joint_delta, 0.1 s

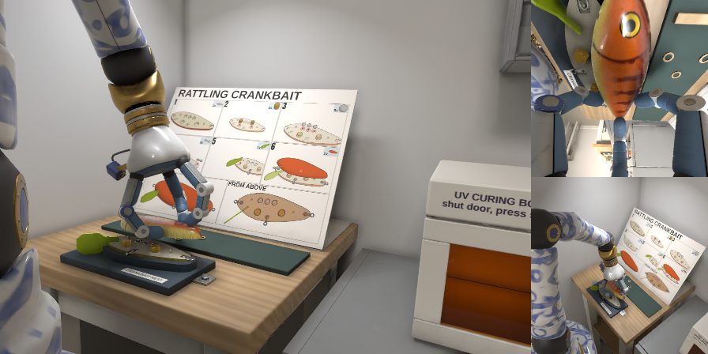R joints -9 13 -26 122 -17 58 64, 348 -164 51, -26 -28 -93, 35 -92 18, 40, tips 0 -32 133, 26 15 132, -19 11 131. Torso joints 449. Camera -202 -135 229, 95 -26 -18, -26 -97 4

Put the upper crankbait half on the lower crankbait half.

R482475501535483500531485t500503499i497495498m500500500
